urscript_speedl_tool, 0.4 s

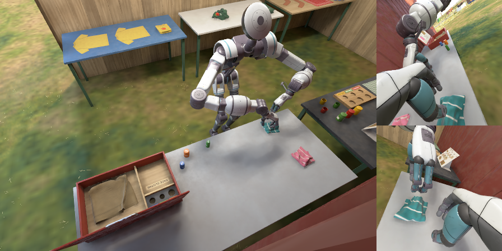R 632 1216 971, 1 100 2, 100 -1 -9, 40, tips 22 28 153, 30 88 155, 6 88 155. L 722 1204 1104, -5 99 -10, 76 10 64, 42, tips 21 -27 153, 30 -88 155, 6 -89 154. Base. Camera 1369, 0 78 62, 100 0 0

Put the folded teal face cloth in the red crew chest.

speedl(in_tool([0.039, 0.053, 0.055, 0.05, -0.04, -0.48]), a=5) # right
rq_move(169) # right
set_thumb([0.000, -0.001, 0.002]) # right
set_index([0.000, 0.000, 0.000]) # right
set_middle([0.000, 0.000, 0.000]) # right
speedl(in_tool([0.036, -0.045, 0.067, 0.03, -0.04, 0.60]), a=5) # left
rq_move(170) # left
set_thumb([0.000, -0.003, 0.000]) # left
set_index([-0.003, 0.001, 0.000]) # left
set_middle([0.000, 0.004, 0.000]) # left
set_base([0.000, 0.000, 0.000])
